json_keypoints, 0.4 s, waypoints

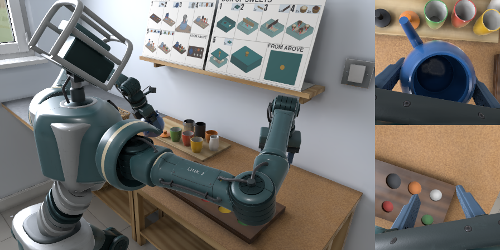R 419 -430 167, 23 13 -96, 48 -88 0, 65. L 398 119 128, 43 -8 -90, -19 -98 0, 105. Base. Camera -341 -762 631, 67 62 -40, 68 -73 1
{"right": {"points": [391.7, -445.3, 282.3, 398.7, -392.5, 166.7, 439.6, -467.0, 166.4]}, "left": {"points": [346.7, 128.9, 235.7, 386.2, 57.7, 127.8, 409.4, 180.0, 127.4]}, "base": [0.0, 0.0, 0.000]}

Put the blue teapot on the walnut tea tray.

{"right": {"points": [391.4, -445.7, 282.5, 398.5, -392.8, 166.9, 439.4, -467.3, 166.6]}, "left": {"points": [320.4, -4.0, 220.9, 331.5, -81.3, 113.2, 395.0, 14.2, 112.4]}}
